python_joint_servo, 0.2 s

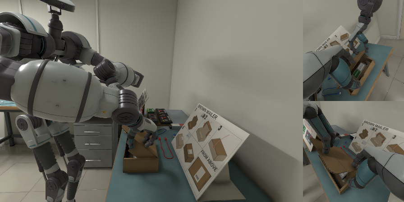R joints 86 62 -92 95 115 -43 -23, 647 -260 143, -26 25 -93, 70 71 -1, 48, tips 22 24 153, 30 92 154, 6 91 154. L joints 78 17 -82 120 32 -96 79, 527 -163 215, 0 0 -100, -97 24 0, 68, tips 21 -14 153, 30 -102 155, 6 -102 155. Torso joints 541. Base. Camera 786 -827 468, -16 96 -23, 98 18 5
right.servo_j([1.495, 1.088, -1.610, 1.657, 2.007, -0.757, -0.406])
right.gripper.move(0.048)
right.move_thumb(0.022, 0.024, 0.153)
right.move_index(0.030, 0.092, 0.154)
right.move_middle(0.006, 0.091, 0.154)
left.servo_j([1.364, 0.303, -1.436, 2.093, 0.558, -1.677, 1.378])
left.gripper.move(0.068)
left.move_thumb(0.021, -0.014, 0.153)
left.move_index(0.030, -0.102, 0.155)
left.move_middle(0.006, -0.102, 0.155)
torso.move(0.541)
base.move(0.000, 0.000, 0.000)

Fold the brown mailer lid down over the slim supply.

right.servo_j([1.496, 1.087, -1.611, 1.657, 2.006, -0.759, -0.405])
right.move_middle(0.006, 0.092, 0.154)
left.servo_j([1.363, 0.303, -1.437, 2.094, 0.556, -1.678, 1.379])
